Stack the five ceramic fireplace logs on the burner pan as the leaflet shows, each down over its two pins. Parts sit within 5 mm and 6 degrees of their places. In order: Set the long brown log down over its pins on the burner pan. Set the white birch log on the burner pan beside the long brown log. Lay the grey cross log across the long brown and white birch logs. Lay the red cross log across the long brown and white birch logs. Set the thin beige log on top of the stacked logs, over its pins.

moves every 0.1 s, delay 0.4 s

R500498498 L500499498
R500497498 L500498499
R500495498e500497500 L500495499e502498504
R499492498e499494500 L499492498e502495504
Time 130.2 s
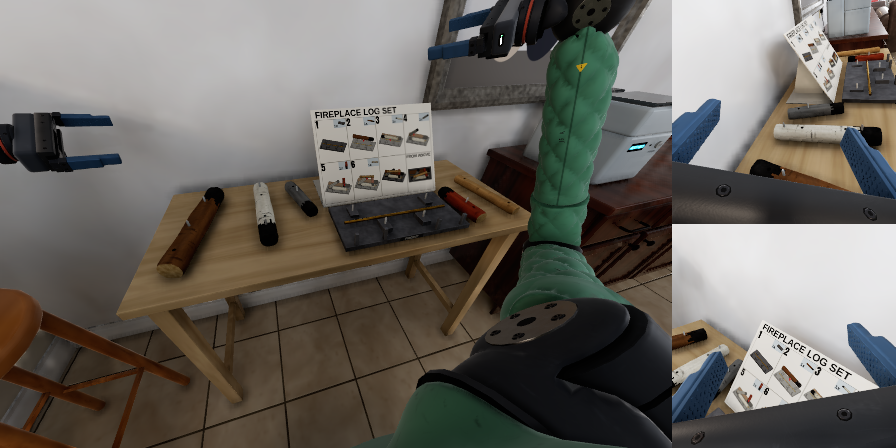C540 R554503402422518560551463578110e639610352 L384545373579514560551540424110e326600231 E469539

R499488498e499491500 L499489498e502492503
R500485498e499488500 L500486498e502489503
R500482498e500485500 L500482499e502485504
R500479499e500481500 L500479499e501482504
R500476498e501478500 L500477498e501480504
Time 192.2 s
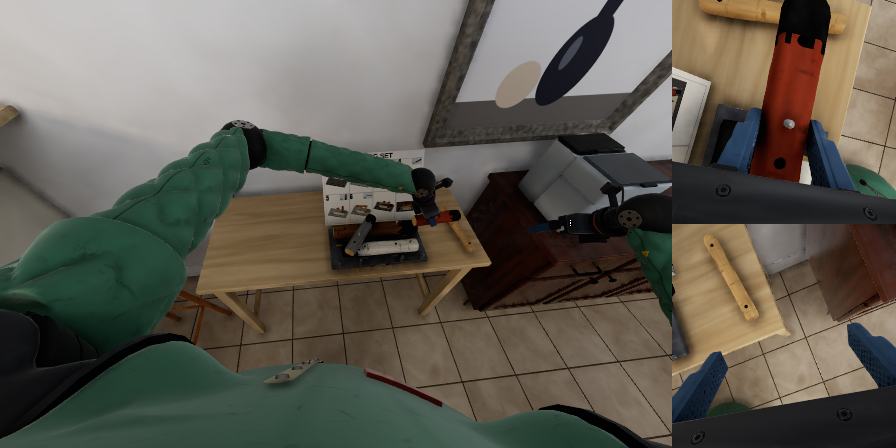C553 R658640350503588547600500495110e670632205 L587670384545589506513500401041e441585372 E509552

L488497499500519499500
L488497499500519500500
L488498499500519500500
L487498500500519500500
L487498500500519500500
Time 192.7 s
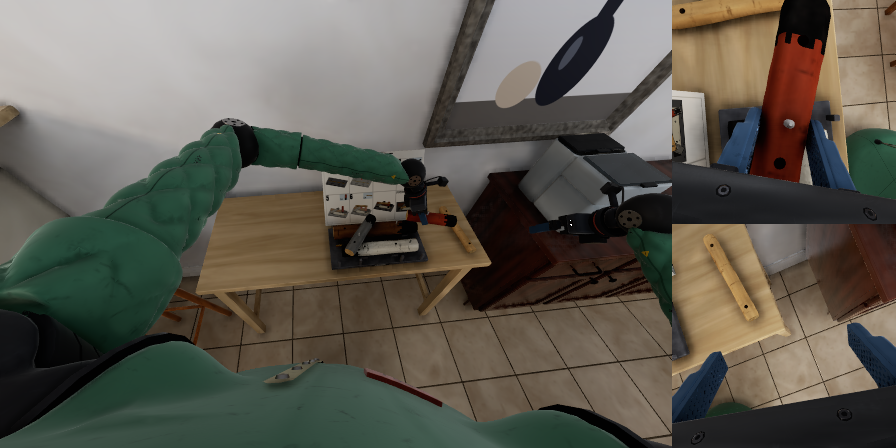C553 R658640350503588547600500495110e670632205 L581668384544589490478500402041e436584372 E509552

L487498500500519500500
L487499500500519500500
L487499500500519500500
L487499501500519500500
L486501501500519500500
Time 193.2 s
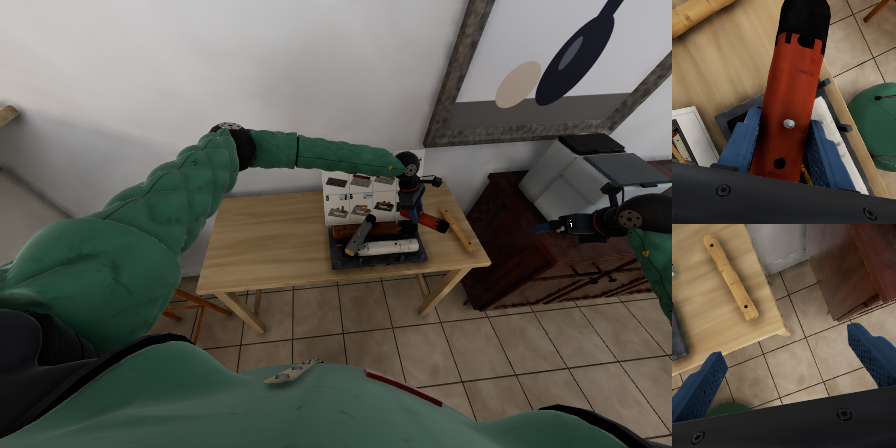C553 R658640350503588547600500495110e670632205 L575668384538589475445500416041e434586371 E509552

L486503501500518500500
L486509500500519500500
L487515500500517500500
L491518500500511500500e514510497
L495517501e512509497
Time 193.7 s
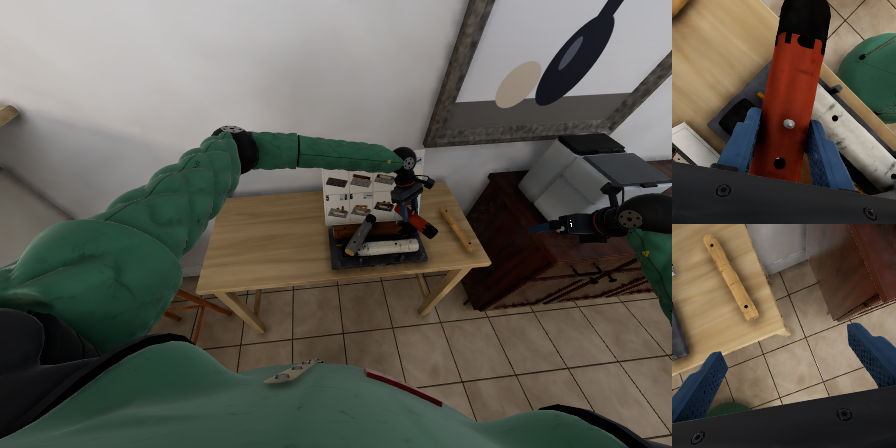C553 R658640350503588547600500495110e670632205 L569669385527589464420500441041e435588371 E509552

L497509500
L498502499
hold
hold
L499501500
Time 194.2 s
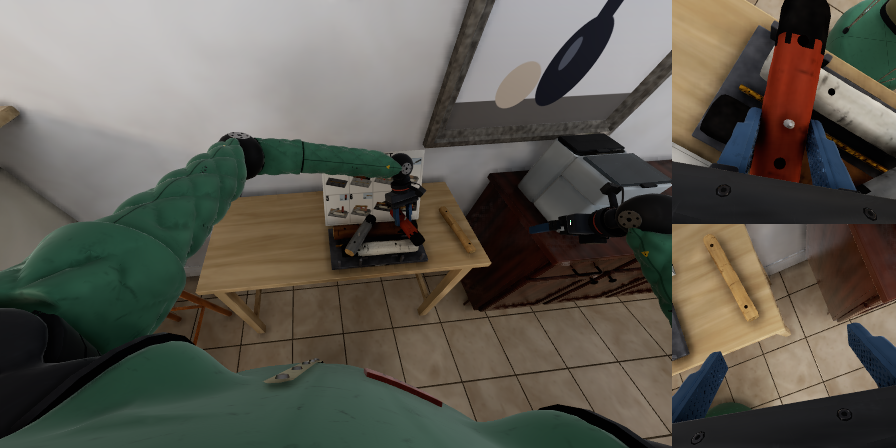C553 R658640350503588547600500495110e670632205 L564678385519589459409500458041e438592370 E509552

L499505500
L499506499
L499506499
L498506499
L498507499
L499506499
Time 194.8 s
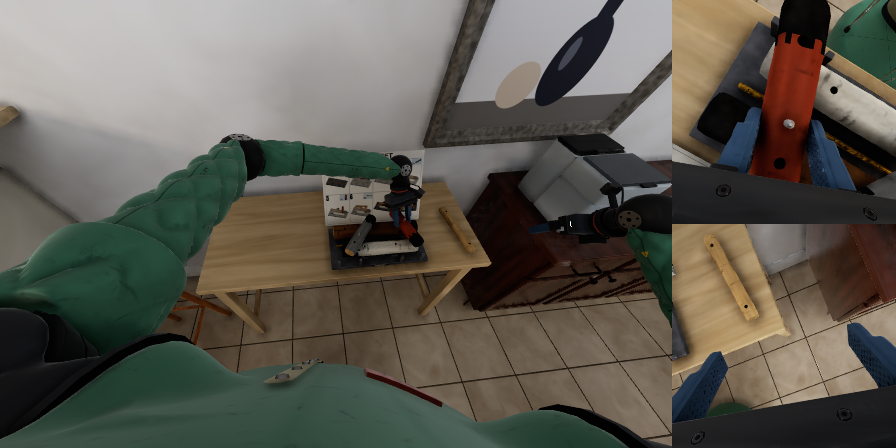C553 R658640350503588547600500495110e670632205 L564680386519589459409500458041e438593370 E509552

L499505499
L499503499
L499502499
L499500499
hold
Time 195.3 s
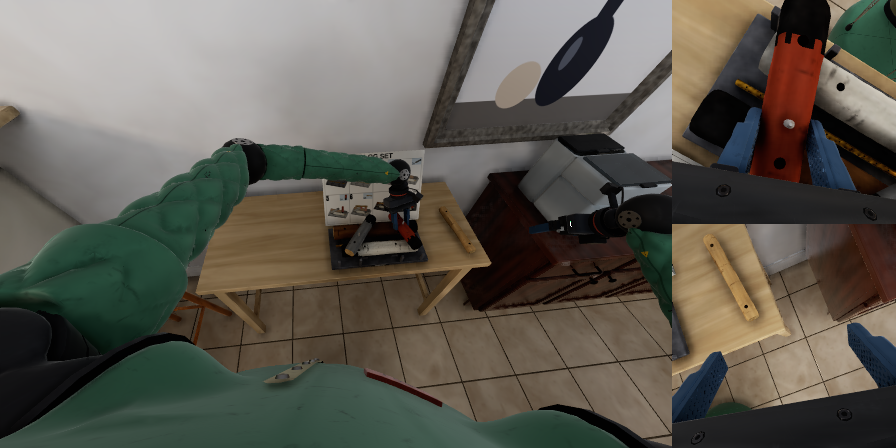C553 R658640350503588547600500495110e670632205 L564684386519589459409500458041e439595369 E509552

hold
L499499499500500500516
hold
hold
hold
R497500502500500500460 L499493499
